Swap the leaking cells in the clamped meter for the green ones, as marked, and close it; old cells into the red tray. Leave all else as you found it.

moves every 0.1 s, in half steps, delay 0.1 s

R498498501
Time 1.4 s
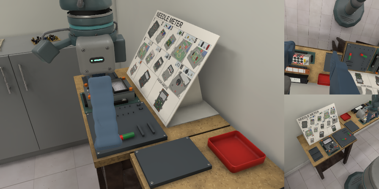C530 R480560337499600500477500597090e414428343

B500503505
B499510518
B498520535
B496529552
B495536564
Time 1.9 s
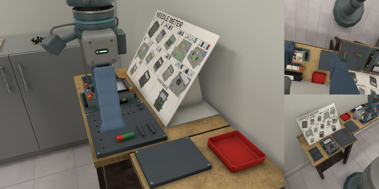C530 R477560359499600500466499594090e411427355

B495540571
B495540571
B495537566
B496531555
B497523541
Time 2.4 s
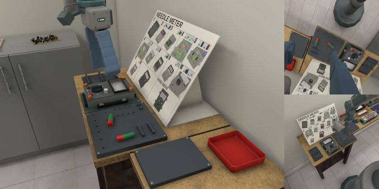C530 R465560401499600499448500585090e400428387

B499512522
hold
R501498496
hold
hold
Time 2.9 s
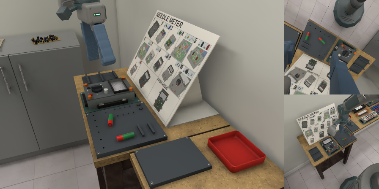C530 R462560408499600500444500583090e398428392

R495496505500502500500
R497494518500514500500
R495492533500528500460
R492492552499536498500
R492494567501538498500
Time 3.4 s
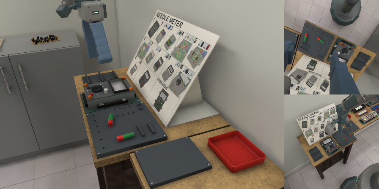C530 R461559414499600499458500591090e397428394

R491498577502536499500
R491504577502536499500
R491510571502536499500
R492512560501536498500
R494516545502530499500
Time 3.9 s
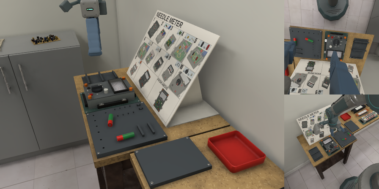C530 R459561432500600499490501599069e397430403

R496518530502530499500
R498512515502556499500
R497504503502588499500
R496498499502608499500
R498498499502614499500
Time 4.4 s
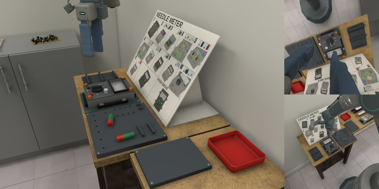C530 R459564436500600500555500583050e399432406

R498498499502616499500
R499498498500608500500
R498496499500570500500
hold
hold
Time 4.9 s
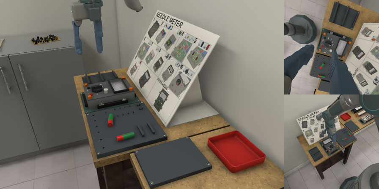C530 R459564436500600500593500536050e399432405

hold
hold
R498498501500500500500
R498502501
R498512499e505518503
R498528499e502534501
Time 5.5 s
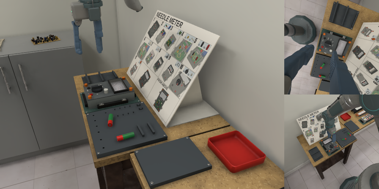C530 R459564436500600500593500536050e399433406

R498544499e504548501
R498554501e507554504
R500552500e507552504
R498544499e505550503
R498540499e502546501
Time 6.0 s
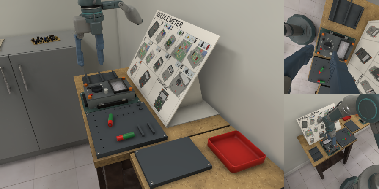C530 R459576436500600500593500536050e400445406

R498538499e502546501
R500540500e502546501
R500540500e502546501
R498538499e501544502
R498526499e496538499
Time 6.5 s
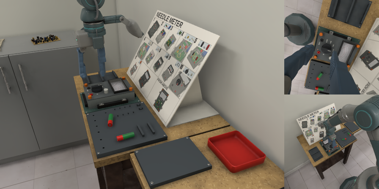C530 R459588436500600500593500536050e400456406

hold
hold
R498496501
hold
hold
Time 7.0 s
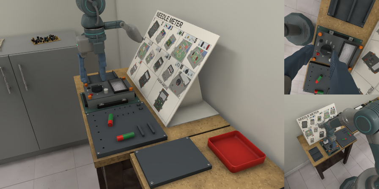C530 R459589436500600500593500536050e399458406

R498500499
R499506496
R503516495498500501500
R503524495
R499528498
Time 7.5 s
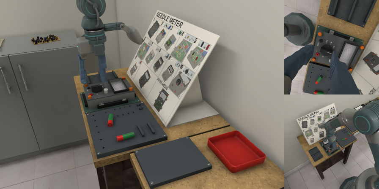C530 R460592436500600499593501536050e401460406

R498526499
R496522501
R498516501
R498512499
R497504497
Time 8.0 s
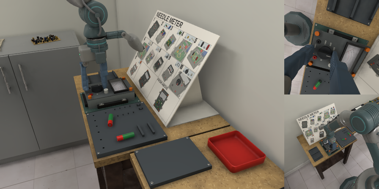C530 R459598436500600499593501536050e403462408

R495500497
hold
hold
R496498499500500500460
R496498499500500500460
R496498499500500500460
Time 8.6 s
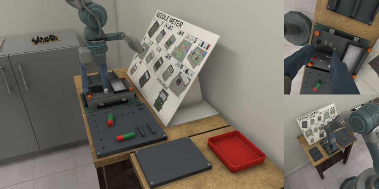C530 R459599435500600499593500536050e403462408

R496498499498500501460
R496498499498500501490
R496498499500498500490
R496496501501500502490
R496492499501500502500
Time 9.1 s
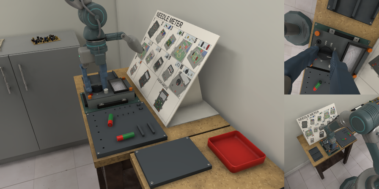C530 R459599435500600499593500537037e403462408

R496488499
R496482499
R496476499
R498472501
R500480500
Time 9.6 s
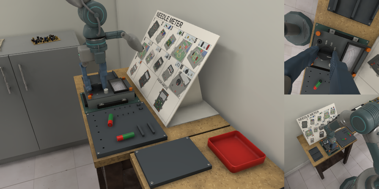C530 R459596435499600499593501537037e402461407

hold
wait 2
R498498501
hold
R496496501
hold
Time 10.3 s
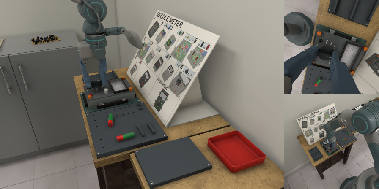C530 R459594435499600499593501537037e401460407

hold
R498496499
hold
hold
R502494479500510500500
R507492452500522500500
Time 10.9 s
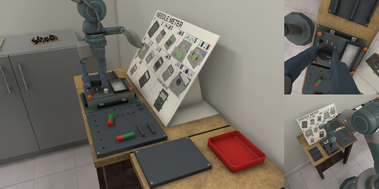C530 R459593433499600499595501533037e401460406

R512492426500528500500
R514498411499528498500
R516510402499528498500
R515522404498528501500
R511536420498528501500
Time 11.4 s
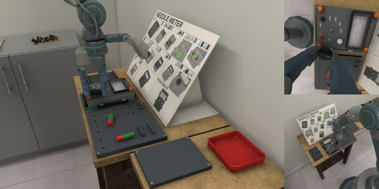C530 R463596411499600500600501508037e404459395

R509542443498526499500
R503540466498522499500
R501532483499516498500
R498522494500508500500
R498514499
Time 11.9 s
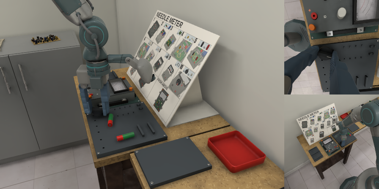C530 R465605404499600500600501494037e410463392

R498506501
hold
hold
R498498501500500500511
hold
hold
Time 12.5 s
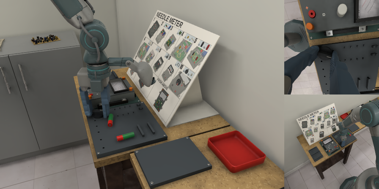C530 R465605404499600499600501494044e411464392

hold
R498496501
R500490500
R500482500
R500472500
R499470502507504496500
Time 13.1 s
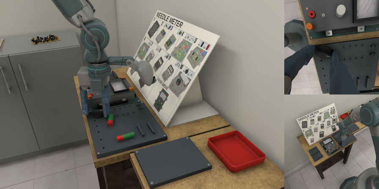C530 R465604404499600499600501494048e409463392

R497472505518512489500
R497478505527516484470
R498476509529518484500
R499474513529518484500
R499474519531518483500
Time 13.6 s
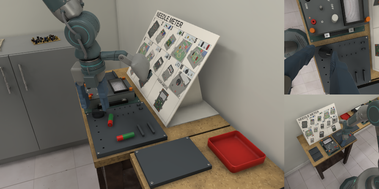C530 R465597406512597519598492480018e403457386

R500476521531518483500
R500478523531518483500
R501480525531516483500
R499482527531516483500
R502484529531518483500
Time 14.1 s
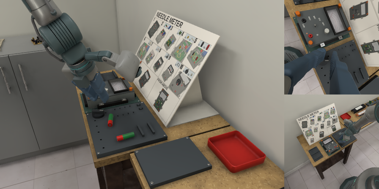C530 R466592412529587540592486463018e400454382

R502486529531518483500
R502488529531518483500
R502490529531518483500
R502490531531518483500
R502492531530518481500
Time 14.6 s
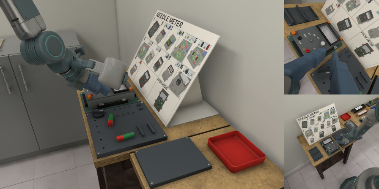C530 R466590419546571554583486446018e403456381

R502494531530518481500
R502496531532516483500
R502498531532516483500
R500500529531518483500
R500502529531518483500
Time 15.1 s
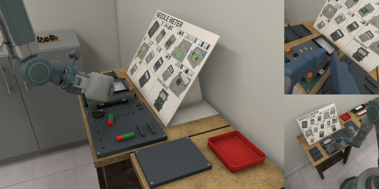C530 R468589426564547561572491431018e414467386

R499504525530518481500
R502506520529516484500
R500506515521512488500
R498504509514506492500
hold
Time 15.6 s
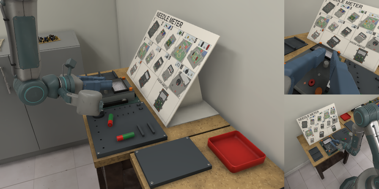C530 R468591431577525559561500421018e425481394

hold
hold
hold
R500506500499502498500
R503512497499504496500
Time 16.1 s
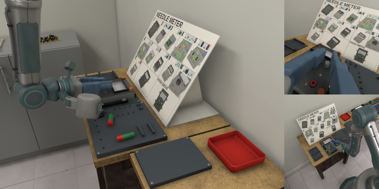C530 R469592431578523559560500420018e426483394

R502514499
R500514500
R498504501
R496498501
hold
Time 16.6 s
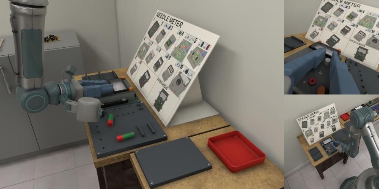C530 R469594431578523558560499420018e428486395

R497498503500500500482
R498498501
hold
hold
hold
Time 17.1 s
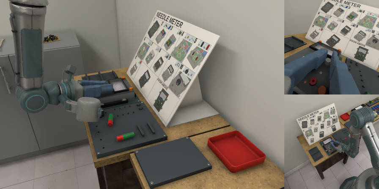C530 R469594431578523558560499420013e427486396

hold
R498496501
R498490501
R498486501
R498480501
R498476501
R496484501
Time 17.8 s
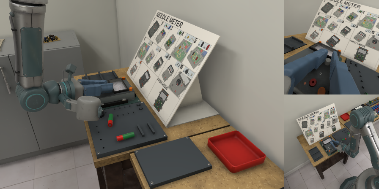C530 R469592431578522558560499420013e426483395

R498490501
hold
hold
hold
R496492478500504500500
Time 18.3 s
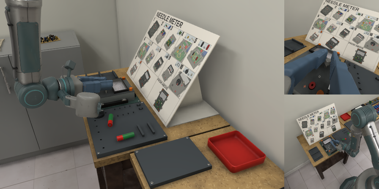C530 R469591431578523558560499420013e425482395

R495488454500506500500
R494488427500506500500
R496492412499506498500
R497500399500508500500
R495506395500508500500
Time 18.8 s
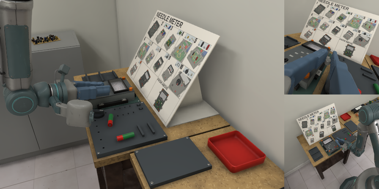C530 R468589413581523553555499417013e426481379

R494516396502508499500
R493522402499508498500
R496530420500508500500
R498534440500508500500
R497536461500506500500
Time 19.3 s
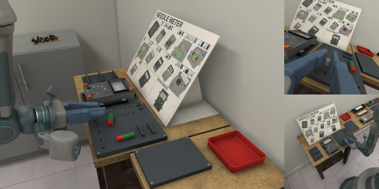C530 R468596391585522548550499413013e429489356

R496530478
R497522490500502500500
R498514499
R498506501
hold
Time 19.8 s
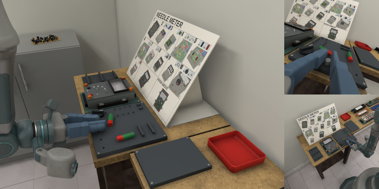C530 R468601388586522547548499412013e431495353

R496500501
hold
hold
R496500501498500501510
R496500501498500501505
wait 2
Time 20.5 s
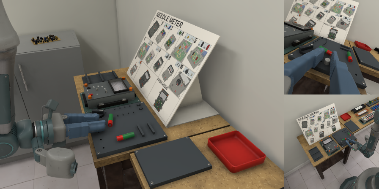C530 R468601388586522546548499412019e431495353

hold
hold
R500498500
R499494498
R499486498
R498478499
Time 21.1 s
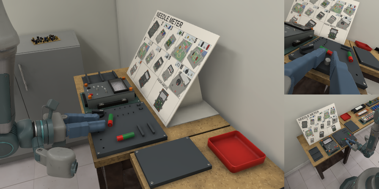C530 R468601388586522546548499412018e430494353

R496470509501498498500
R492464523507492496500
R484462548509486493496
R478464569510484491500
R473472589510482491500
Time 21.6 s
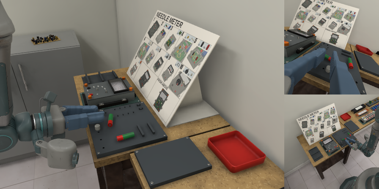C530 R466593396583517554554501416014e429489357

R469480598510482491500
R467488598510484491500
R469494590510484491500
R476500575510484491500
R481504557509488493500
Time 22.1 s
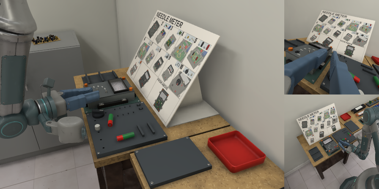C530 R459590417576507565565503424014e434496375

R486506537505492496500
R492502517501496498500
hold
R498498499
hold
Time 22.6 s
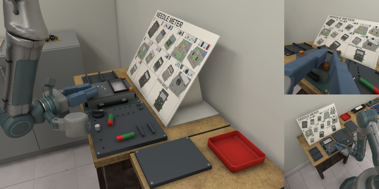C530 R457592423573503569568504427014e436499379

hold
R499504502
R499508502
R497508503
R495504504
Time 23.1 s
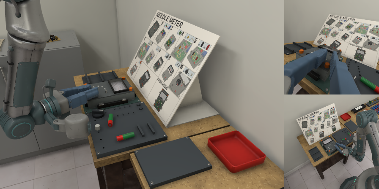C530 R457593424573503569568504427014e436501380

hold
hold
R496498501500500500486
hold
hold
hold
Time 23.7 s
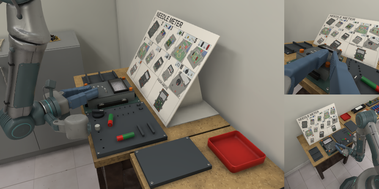C530 R457593424573503568568504427007e437501380

hold
hold
hold
R498496499
R498492499
R498488499
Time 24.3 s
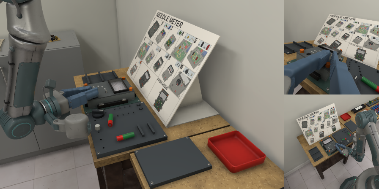C530 R457593424573503569568504427006e436501381

R496486499
R496490501
hold
hold
R498496501
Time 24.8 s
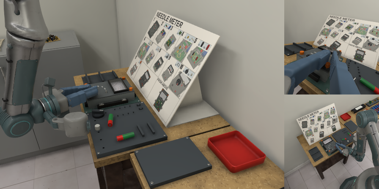C530 R457591424573503569568504427006e436499380

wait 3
R498502501
R498506501
R498506501
R498504501500500500510
R496502501500500500508
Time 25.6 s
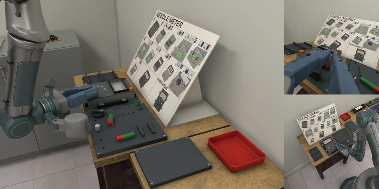C530 R457593424573503568568504427005e436500380

hold
hold
R496496501
R498490499
R498484501
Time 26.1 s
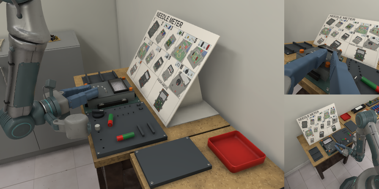C530 R457593424573503568568504427014e436500380

R494480514498498501500
R487480535494498500500
R479482558494498500500
R473488572494498500500
R471496575494496500500
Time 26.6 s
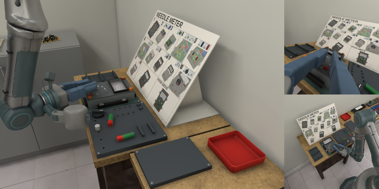C530 R454589434572506569570501428014e432494393

R471504568494496500500
R478512554
R484516538498498499500
R491512519
hold
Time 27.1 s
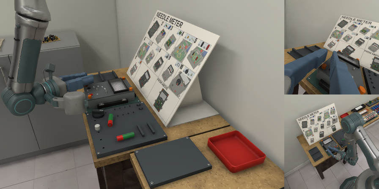C530 R449592446570508571571498430014e429497409

hold
hold
hold
R500502500498500501500
R499508502
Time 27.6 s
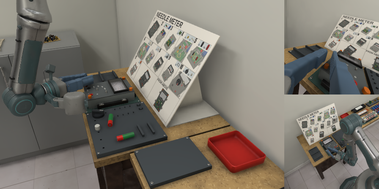C530 R449592446570509571571498430014e429497409

R497508503
hold
R496500501
R496500501501500502486
hold
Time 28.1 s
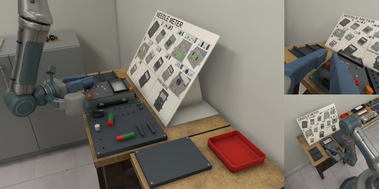C530 R449594446570509571571498430014e429498410

hold
hold
hold
hold
hold
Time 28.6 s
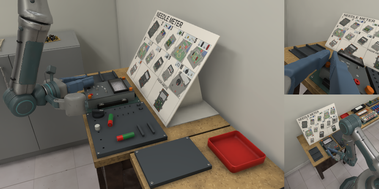C530 R449594446570509571571499430006e429498410

R498494499
R498490499
R498488499
R498484499
R498482499
hold
